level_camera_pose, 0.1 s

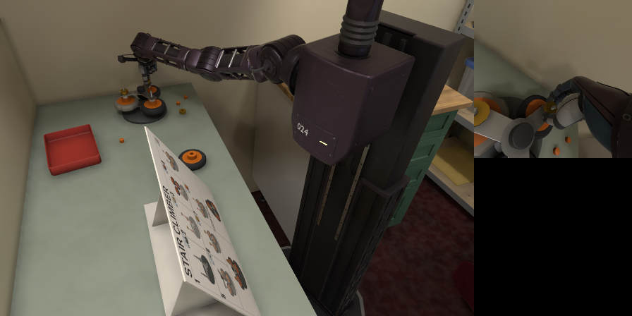R -329 642 1194, 0 100 -1, -21 1 98, 18, tips 15 25 104, 20 55 105, 5 57 105, -8 34 53, -17 33 48. Base. Camera 746, 2 65 76, 100 -2 0
R418661548500600499479501598018t500500500i500500500m500500500r500500500l500500500 B500500500

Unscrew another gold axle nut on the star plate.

R418660549500600499438501579003t500516495i499493498m500491497r500500498l500500498
